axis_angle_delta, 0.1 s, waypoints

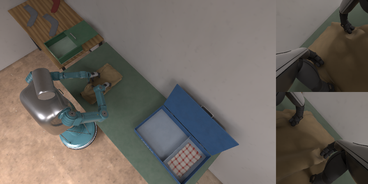R 521 -70 19, 3 1 -100, 99 13 3, 64, tips 15 7 124, 21 87 126, 4 87 125. L 517 98 18, 2 -1 -100, -100 8 -2, 63, tips 15 -6 124, 21 -83 125, 4 -86 125. Base. Camera 100 -841 1827, 32 25 -91, 70 -72 4

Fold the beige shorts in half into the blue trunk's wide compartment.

right position: 0.0 -0.1 -0.3; rotation: -0.04 1.00 -0.09 0.6; gripper: 4.6; thumb: 0.0 0.4 0.0; index: 0.0 -0.3 0.0; middle: 0.0 -0.4 0.1
left position: 0.0 0.0 -0.3; gripper: 5.3; thumb: 0.0 -0.4 0.0; index: 0.1 0.6 0.0; middle: 0.0 0.5 0.0
base: 0.0 0.0 0.0
